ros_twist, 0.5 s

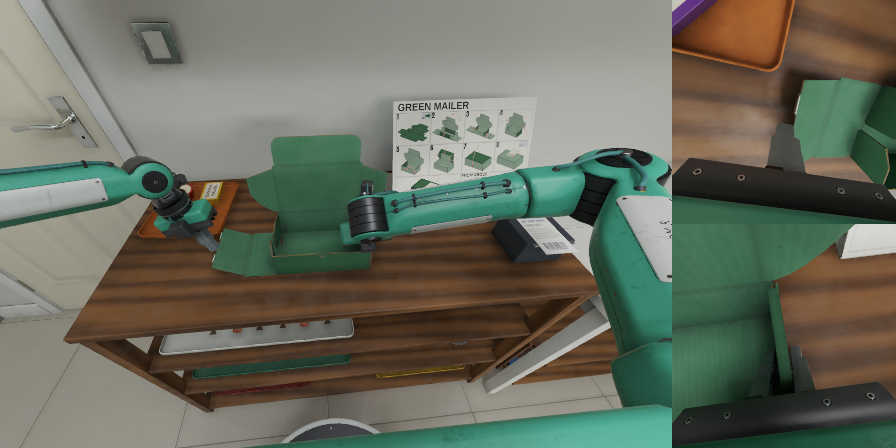R 575 -117 23, 51 -12 -85, 0 -99 14, 17. L 568 263 43, 0 -26 -97, 0 -97 26, 0. Base. Head -5 45. Camera 133 -5 527, 71 -6 -71, -8 -100 0

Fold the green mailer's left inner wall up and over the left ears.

right_twist: {linear: {x: 0.000, y: 0.000, z: 0.000}, angular: {x: 0.00, y: 0.00, z: 0.00}}
right_gripper: {position: 0.015}
left_twist: {linear: {x: 0.000, y: -0.089, z: 0.034}, angular: {x: -0.29, y: 0.00, z: 0.00}}
left_gripper: {position: 0.000}
cmd_vel: {linear: {x: 0.000, y: 0.000}, angular: {z: 0.000}}
head: {pan: 0.00, tilt: 0.00}
